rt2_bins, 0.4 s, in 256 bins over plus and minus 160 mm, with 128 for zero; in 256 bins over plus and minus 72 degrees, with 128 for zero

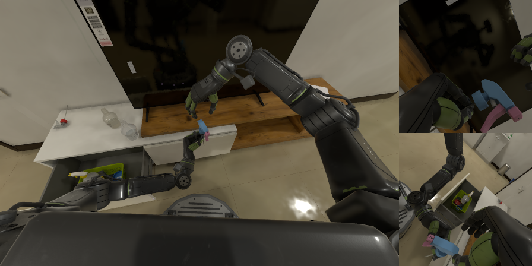R 438 3 769, -1 0 -100, -31 95 0, 46, tips 15 16 125, 21 77 125, 4 77 125, -12 77 122, -27 80 109. L 440 -2 632, 61 -76 22, -78 -62 -1, 0, tips 15 -42 123, 21 -50 126, 4 -47 123, -13 -47 122, -27 -52 109. Base. Camera 93 3 1139, 57 2 -82, 4 -100 0

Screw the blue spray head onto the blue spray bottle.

0 128 130 114 126 127 133 133 128 128 128 128 128 128 128 128 128 128 128 128 128 128 128 128 128 128 128 128 128 255 127 129 128 128 129 128 128 128 128 128 128 128 128 128 128 128 128 128
